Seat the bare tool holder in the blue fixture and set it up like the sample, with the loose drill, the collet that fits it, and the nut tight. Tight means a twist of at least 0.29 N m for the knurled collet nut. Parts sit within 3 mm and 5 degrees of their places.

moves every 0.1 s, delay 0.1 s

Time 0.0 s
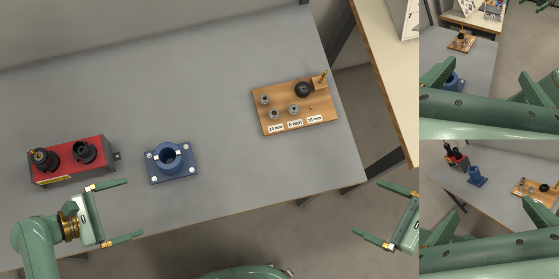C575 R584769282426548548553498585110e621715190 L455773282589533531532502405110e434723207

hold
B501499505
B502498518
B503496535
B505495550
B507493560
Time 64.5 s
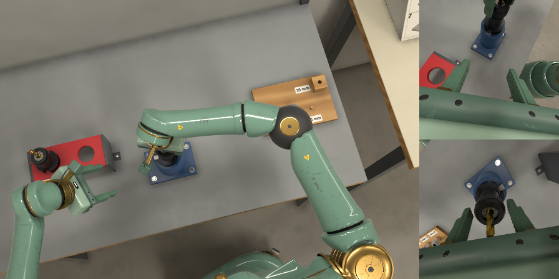C575 R467808323499600500401499516049e539742319 L432799303554577534553500415066e397776214

hold
hold
R501500499500514500490
R501500499500537500500
R501500499500551501500
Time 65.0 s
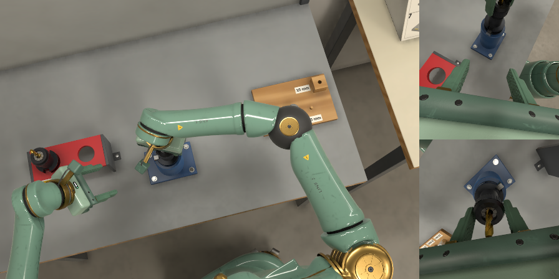C575 R467808323499600500405499531049e539742319 L432799303554577534553500415066e397776214

R501500500500555501500
R501500500500556501500e501508502
R501500500500557501500
R501500500500556500500
R501500499500555500500
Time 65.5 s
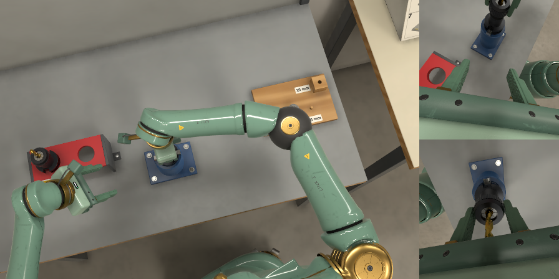C575 R467808323499600499479501598049e539745320 L432799303554577534553500415066e397776214

R501500499500555500500
R502500499500556500500
R502500499500556500500e503512502
R502500499500556500500
R502500499500555500500
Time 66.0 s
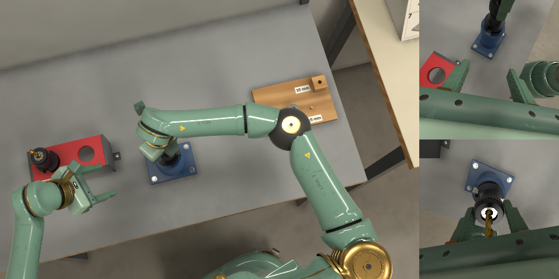C575 R467808323499600499580501560049e540751321 L432800303554577534553500415066e397776214

R502500499500556500500
R502500499500556500500
R501500498500556500500
R501500498500555500500
R501500498500555500500
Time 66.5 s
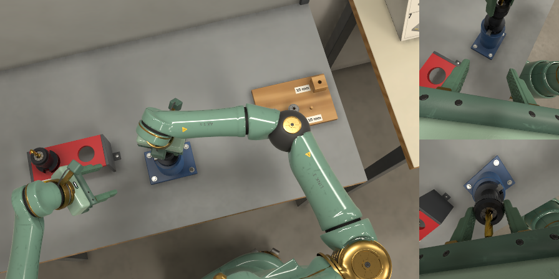C575 R467808323499600499595501470049e540754321 L432799303554577534553500415066e397776214

R501500498500556500500
R501500498499556500500
R501500498499556500500
R501500498499555500500e498515497
R501500498500555500500
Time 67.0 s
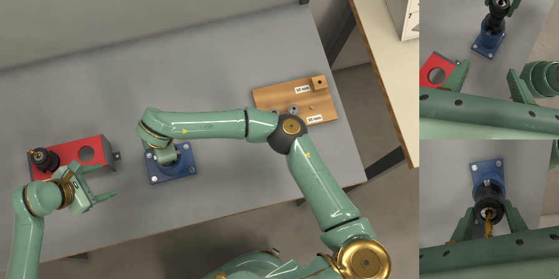C575 R467808324499600500512500401049e540761320 L432799303554577534553500415066e397776214

R501500498500556500500
R501500498500541500500
R501500498500518500500
R501500498500504500500
hold
